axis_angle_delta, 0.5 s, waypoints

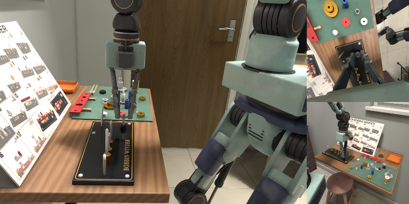R 443 -97 868, 0 0 -100, -91 41 0, 21. Base. Camera 689 492 1137, -46 -81 -35, -88 47 7

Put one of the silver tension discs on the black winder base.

position: 0.0 0.0 -0.3; gripper: 1.6
base: 0.0 0.0 0.0
